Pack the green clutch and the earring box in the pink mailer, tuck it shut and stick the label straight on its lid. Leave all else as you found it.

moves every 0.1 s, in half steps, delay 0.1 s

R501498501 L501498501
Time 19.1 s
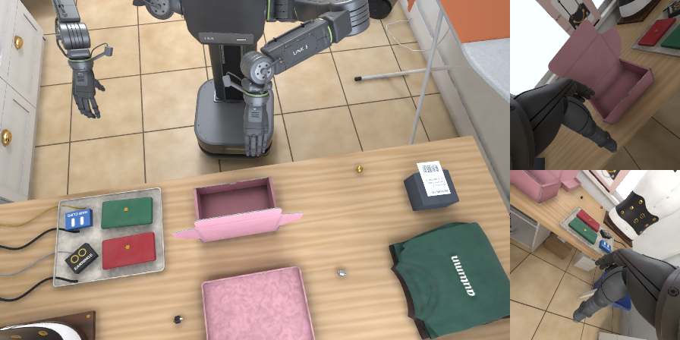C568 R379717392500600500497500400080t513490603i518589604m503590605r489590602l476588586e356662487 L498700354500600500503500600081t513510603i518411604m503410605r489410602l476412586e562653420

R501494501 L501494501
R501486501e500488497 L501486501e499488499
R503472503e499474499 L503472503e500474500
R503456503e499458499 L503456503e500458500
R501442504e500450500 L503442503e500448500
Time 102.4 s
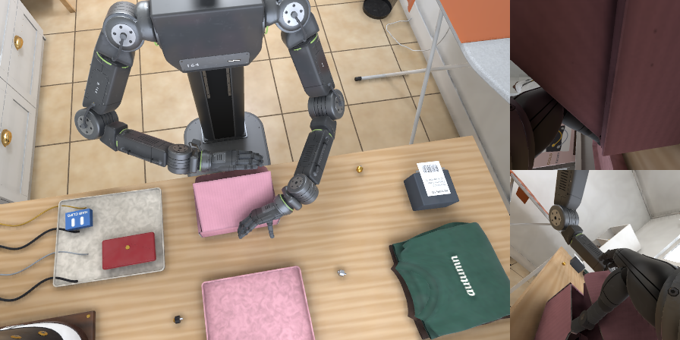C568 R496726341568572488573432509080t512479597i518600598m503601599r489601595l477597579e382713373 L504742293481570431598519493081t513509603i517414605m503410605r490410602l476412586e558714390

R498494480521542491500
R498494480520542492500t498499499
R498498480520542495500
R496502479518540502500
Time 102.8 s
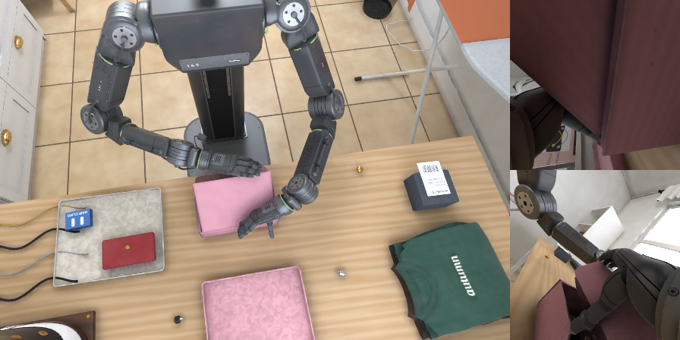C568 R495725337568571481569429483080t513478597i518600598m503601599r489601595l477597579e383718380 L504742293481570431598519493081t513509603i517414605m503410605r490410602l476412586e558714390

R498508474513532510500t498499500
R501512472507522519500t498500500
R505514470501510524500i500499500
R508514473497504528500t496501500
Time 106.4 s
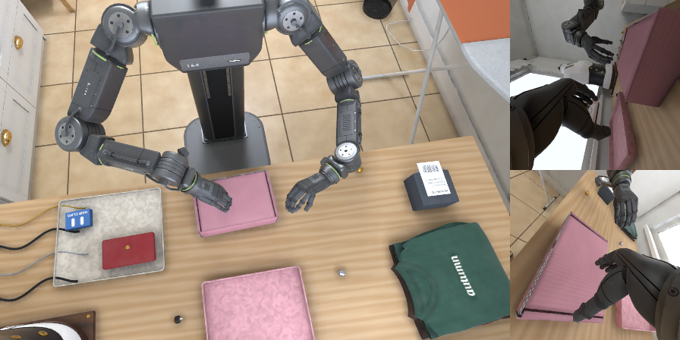C568 R468727315491599492599508486080t513489603i518589604m503590605r489590602l477587586e384694352 L536724311472562427587549509051t513491605i517428606m504426605r490426602l476424591e574712414

R458486465511490503500 L617474584499482537500
R476492481 L620480584499480540500i500499500m500500501
L622488580498478541500m500500501
L622496577499478542500e476510565
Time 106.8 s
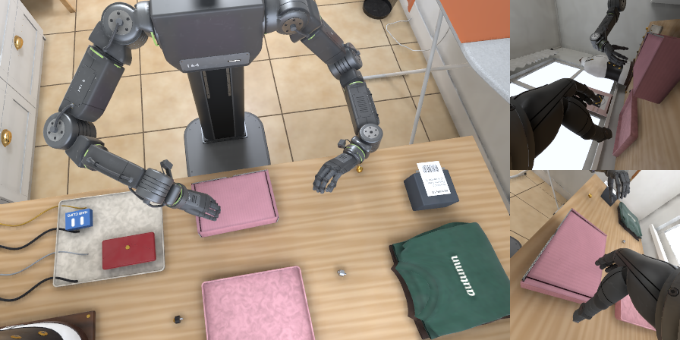C568 R462724309490599498599510492080t513489603i518589604m503590605r489590602l477587586e381687349 L555720324467556424573566517056t513495605i518427606m504426605r490426602l476424591e576711431

R499500501500500500500 L620504573498476544500e475510552
L617510570499476545500
L613516566499476545500
L611520563499476545500
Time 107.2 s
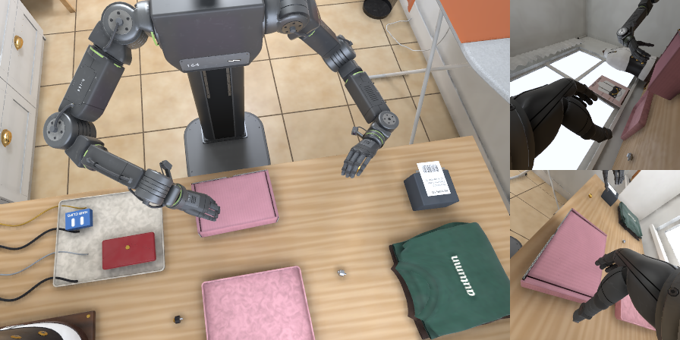C568 R462725309490599498599510492080t513489603i518589604m503590605r489590602l477587586e381687349 L574720336465547419552582524056t513495605i518427606m504426606r490426602l476424591e572713440

L609524559499476545500e487508507
L608528557499476545500e490508498
L601542553499478540500e486516483
L585564545499482534500e485520464
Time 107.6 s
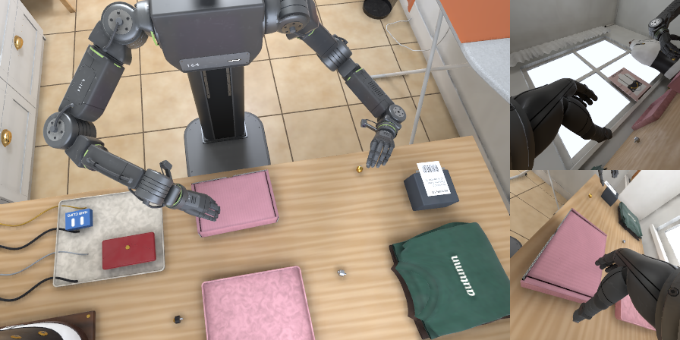C568 R462725309490599498599510492080t513489603i518589604m503590605r489590602l477587586e381687349 L592723345465537414527592529056t513495605i518427606m504426606r490426602l476424591e569714442

L559578532500486525500e488518456
L532578519
L511560509
L501534504
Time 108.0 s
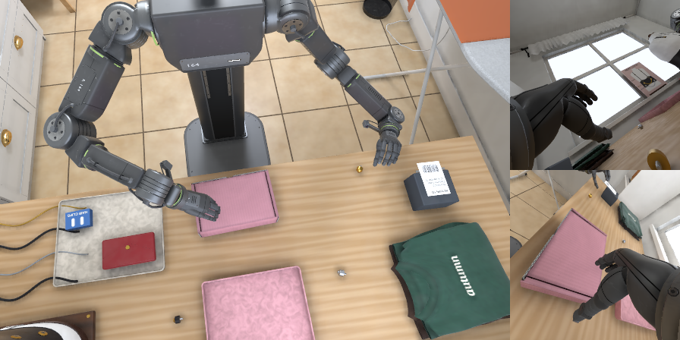C568 R462725309490599498599510492080t513489603i518589604m503590605r489590602l477587586e381687349 L602735349466532412512595530056t513495605i518427606m504426606r490426602l476424591e567717436

hold
hold
hold
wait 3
R497498500
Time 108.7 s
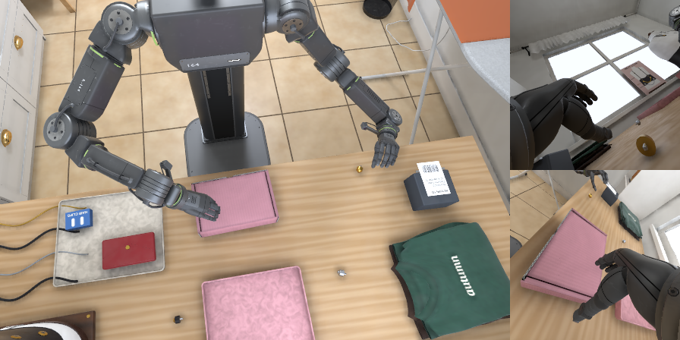C568 R462725309490599498599510492080t513489603i518589604m503590605r489590602l477587586e381687349 L602738350467532412512595530056t513495605i518427606m504426606r490426602l476424591e567718434

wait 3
B500501500
B500508500
B499520500
B498534500
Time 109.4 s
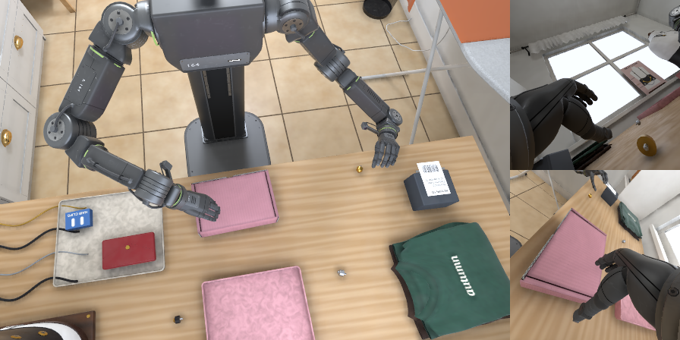C568 R462725309490599498599510492080t513489603i518589604m503590605r489590602l477587586e382687349 L603738350467533412512595530056t513495605i518427606m504426606r490426602l476424591e568718434

B498546500
B498554500
B498557500
L499500501 B498555500
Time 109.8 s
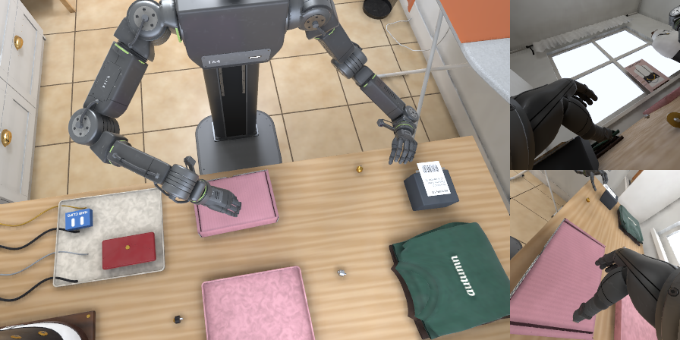C568 R480724313490599498599510492080t513489603i518589604m503590605r489590602l477587586e399687353 L620738354467532411512595530056t513495605i518427606m504426606r490426602l476424591e586718437

B498549500
R493500501 B499539500
B499526500
B500512500
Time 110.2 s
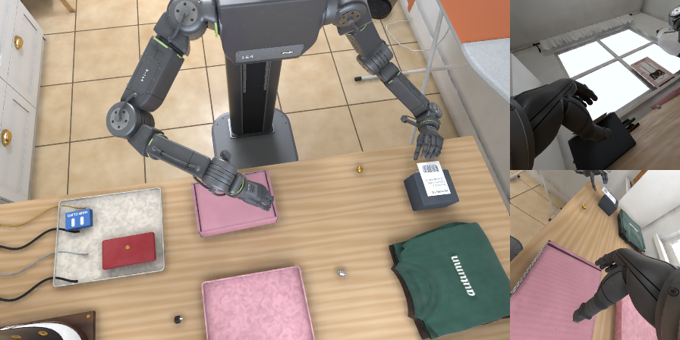C568 R501724317489599498599510492080t513489603i518589604m503590605r489590602l477587586e419687357 L642738358466532412511595530056t513495605i518427606m504426606r490426602l476424591e606718442

hold
hold
hold
hold
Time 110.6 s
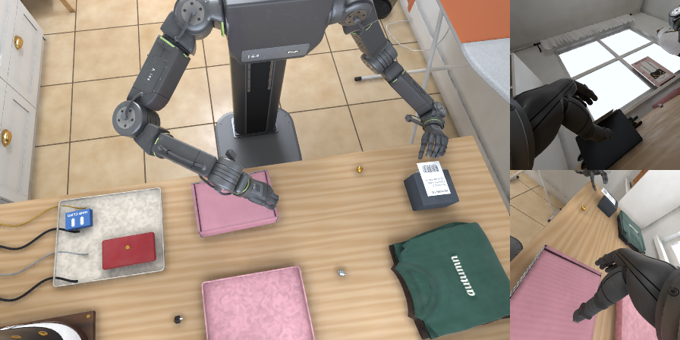C568 R503725317490599498599510492080t513489603i518589604m503590605r489590602l477587586e422687358 L643738358467533412512595530056t513495605i518427606m504426606r490426602l476424591e609718443

hold
hold
hold
hold
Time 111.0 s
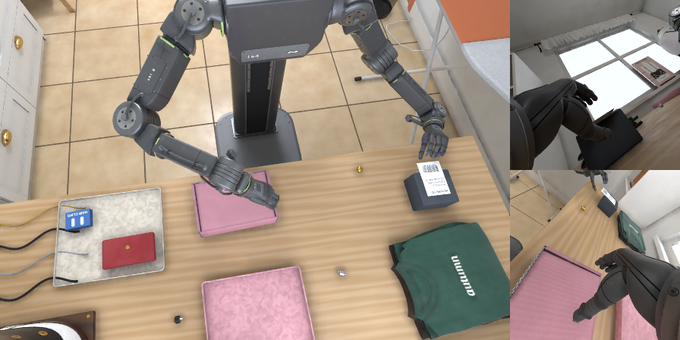C568 R504725318490599498599510492080t513489603i518589604m503590605r489590602l477587586e423687358 L644738358467532412511595530056t513495605i518427606m504426606r490426602l476424591e609718442

L500498492t500496500i500504500m500505500r500505500l500505500
L503500480
L505500470m500505500r500505500l500505500
L505500468t500496500i500504500m500505500r500505500l500505500
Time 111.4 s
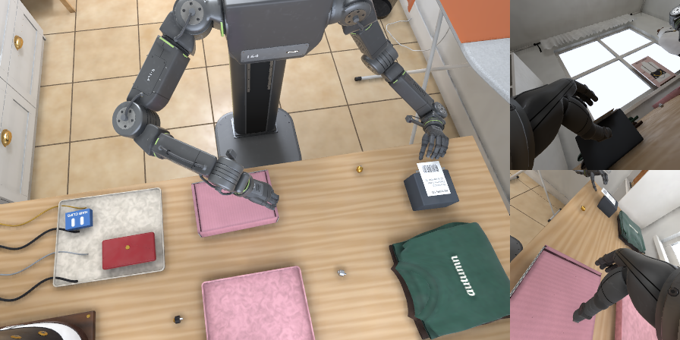C568 R503725318490599498599510492080t513489603i518589604m503590605r489590602l477587586e422687358 L644738357466532412511595530051t513493605i517429606m504430606r490429602l477428592e610718441

L506502469i500504500m500505500r500505500l500506500
L506500472t500496500i500504500m500506500r500505500
L503500480t500496500i500505500m500506500r500505500l500505500
Lt500496500i500505500m500506500r500505500l500505500
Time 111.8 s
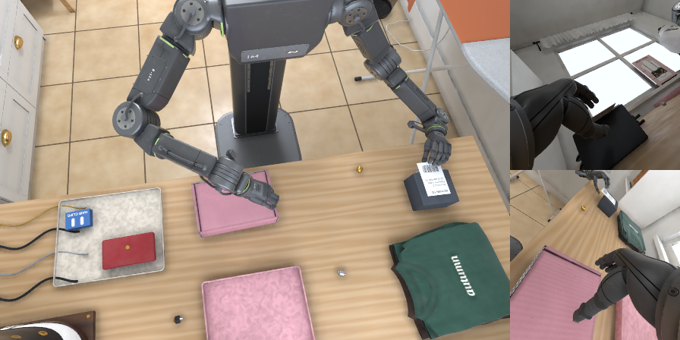C568 R503725317490599498599510492080t513489603i518589604m503590605r489590602l477587586e422687358 L645739351466532412511595530042t513489605i517434606m504436606r490435602l477435592e611717435

Lt500496500i500506500m500506500r500505500l500505500
Lt500495500i500506500m500506500r500505500l500505500
Lt500495500i500506500m500506500r500505500l500505500
Lt500495500i500506500m500506500r500505500l500505500
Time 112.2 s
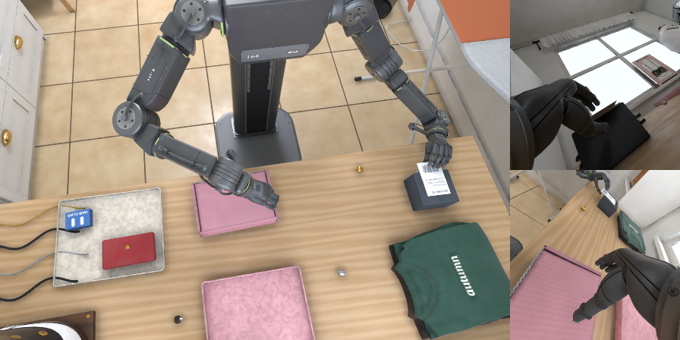C568 R503725318490599498599510492080t513489603i518589604m503590605r489590602l477587586e422687358 L646739350466532412512595530031t513484605i517440606m504443606r490441602l477440592e611717433

Lt500494500i500507500m500506500r500505500l500505500
Lt499494500i500507500m500506500r500505500l500505500
Lt499494500i500507500m500506500r500505500l500505500
Lt500494500i500507500m500506500r500505500l500505500
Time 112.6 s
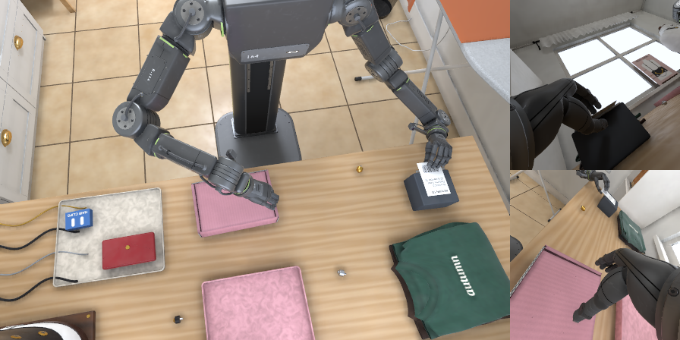C568 R503725317490599498599510492080t513489603i518589604m503590605r489590602l477587586e422687358 L646739350467532412512595530017t513478605i517448606m504450606r490447602l477446592e611717433

Lt500494499i500507499m500506499r500505500l500505500
L499494501t500494499i500507499m500503499r500505500l500505500
L499472499t500494500m500501499r500505500l500505500
L500448494i500501499r500505500l500504500
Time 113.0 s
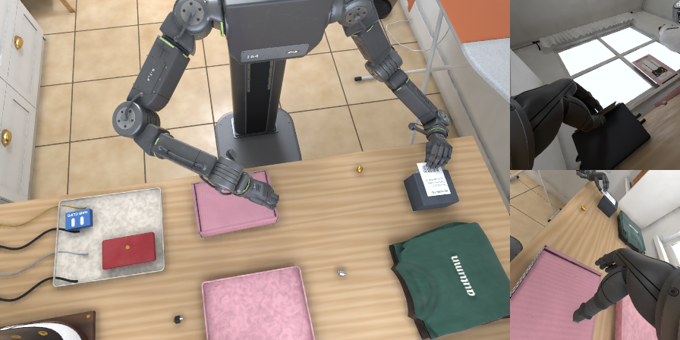C568 R503725318490599498599510492080t513489603i518589604m503590605r489590602l477587586e422687358 L646739350467532412512595530004t513471604i518455606m504455606r490453602l477452592e611717433

L500422492t500496500i500499500
L496408490t500497498i500503499m500501499r500506500l500505500e508490540
L480402491t501491496i499507498m500503499e499496545
L461408494500498503500t502486494i499511496m500506498e478512543
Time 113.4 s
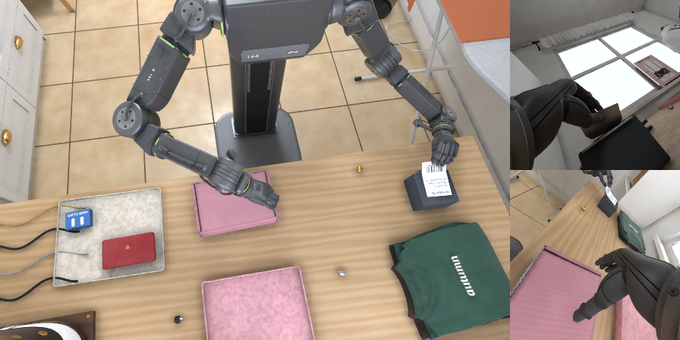C568 R503725317490599498599510492080t513489603i518589604m503590605r489590602l477587586e422687358 L646729348467533412512594531000t513468605i518456606m504456605r490458602l477457592e612716438

L424434499501496507500i499509497e440536541
L394460505503494509500e414546549
L373482509504492510500e403544558
L363490510503492511500t501487495e404534562
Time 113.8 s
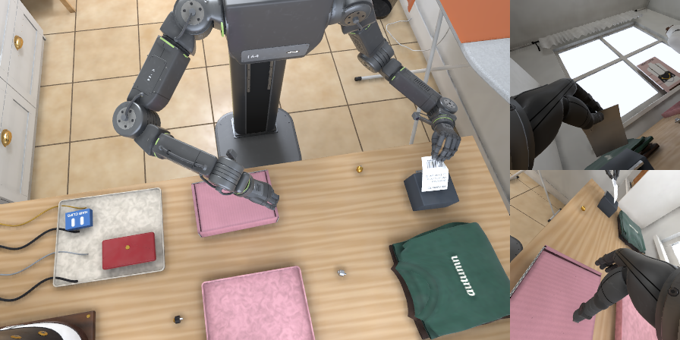C568 R503725317490599498599510492080t513489603i518589604m503590605r489590602l477587586e423687358 L636717347467533412509594532000t513467604i517458605m503458605r490462602l477460592e605720446

L360492510503492511500
L358494509503494511500
L360494504503494509500
L360496499503496509500e427506542
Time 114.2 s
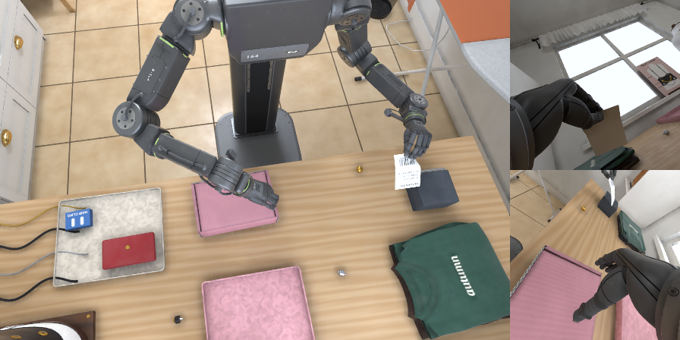C568 R503725318490599498599510492080t513489603i518589604m503590605r489590602l477587586e423687358 L614716349470534411501594535000t513467604i517459605m503458605r490462602l477460592e589725456

L361496495e436502534
L362498489500498506500e450498529
L363500482e459500518
L363502476500500503500e459504506
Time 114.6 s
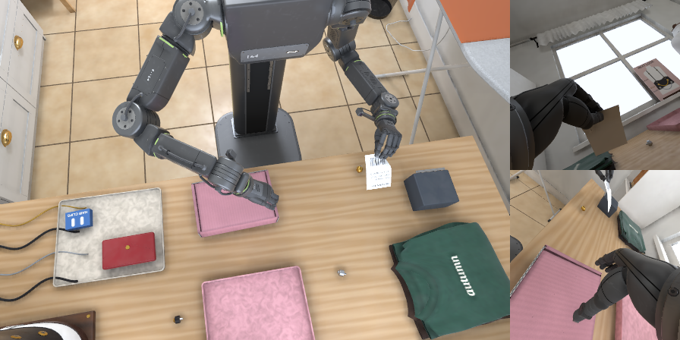C568 R503725317490599498599510492080t513489603i518589604m503590605r489590602l477587586e423687358 L591716348471534411497593536000t513467604i517459605m503458605r490462602l477460592e578726463

L365504475e451508495
L363504473e442510486
L363504473e438510482
L365504472
